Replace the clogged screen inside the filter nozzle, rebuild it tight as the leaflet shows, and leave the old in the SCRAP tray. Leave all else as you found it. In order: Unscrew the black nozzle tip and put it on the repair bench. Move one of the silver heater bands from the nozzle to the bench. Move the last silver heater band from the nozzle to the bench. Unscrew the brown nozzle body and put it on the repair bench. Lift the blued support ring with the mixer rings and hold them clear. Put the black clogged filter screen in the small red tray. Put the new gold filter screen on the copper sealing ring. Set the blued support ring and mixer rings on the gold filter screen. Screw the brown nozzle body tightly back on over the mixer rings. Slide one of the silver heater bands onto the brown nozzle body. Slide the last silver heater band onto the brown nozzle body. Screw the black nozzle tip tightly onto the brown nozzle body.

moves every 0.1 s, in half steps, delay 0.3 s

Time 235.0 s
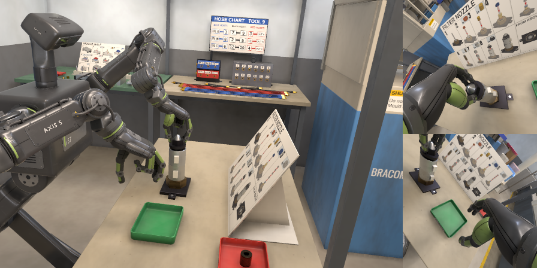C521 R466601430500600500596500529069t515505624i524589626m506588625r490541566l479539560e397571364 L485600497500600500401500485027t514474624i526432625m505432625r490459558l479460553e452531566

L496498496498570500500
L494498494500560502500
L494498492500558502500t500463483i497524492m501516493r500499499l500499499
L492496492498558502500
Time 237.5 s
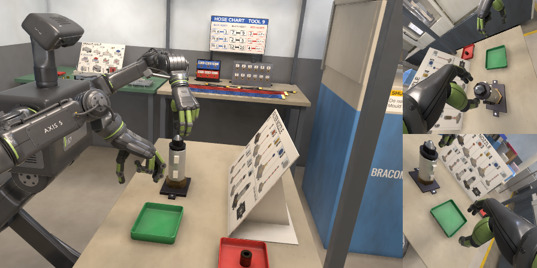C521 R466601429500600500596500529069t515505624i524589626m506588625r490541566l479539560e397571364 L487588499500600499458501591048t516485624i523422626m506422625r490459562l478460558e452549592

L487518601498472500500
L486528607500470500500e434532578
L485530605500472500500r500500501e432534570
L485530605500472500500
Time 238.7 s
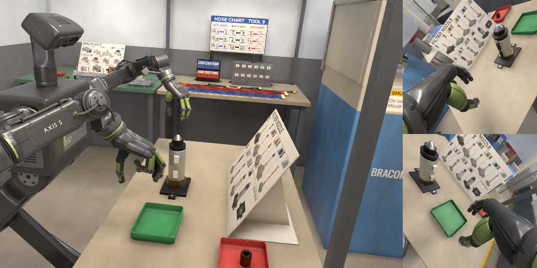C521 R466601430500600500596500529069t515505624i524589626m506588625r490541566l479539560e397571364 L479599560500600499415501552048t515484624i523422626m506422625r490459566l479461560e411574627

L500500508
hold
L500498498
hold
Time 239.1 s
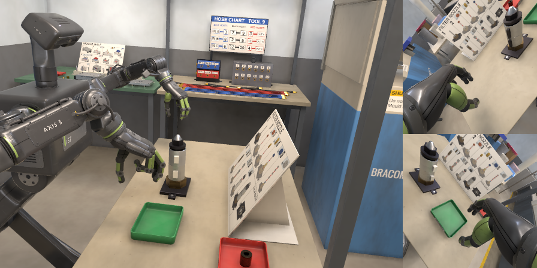C521 R466601430500600500596500529069t515505624i524589626m506588625r490541566l479539560e397571364 L478601567500600500411500546048t515484624i523422626m506422625r490459566l479461560e406577628

hold
L500498498
hold
L500498498
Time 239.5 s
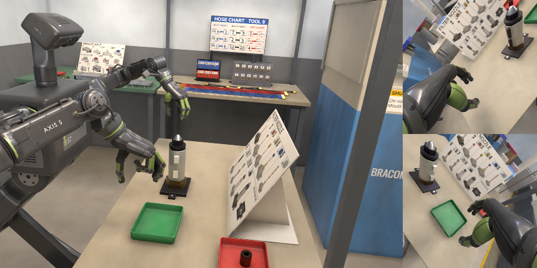C521 R466601430500600500596500529069t515505624i524589626m506588625r490541566l479539560e397571364 L478601567500600500411500546048t515484624i523422626m506422625r490459566l479461560e406577628

hold
hold
hold
hold
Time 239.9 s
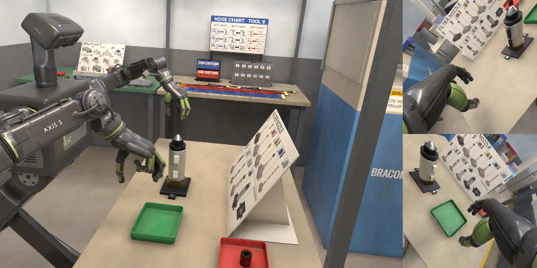C521 R466601430500600500596500529069t515505624i524589626m506588625r490541566l479539560e397571364 L478601567500600500411500546048t515484624i523422626m506422625r490459566l479461560e406577628

done
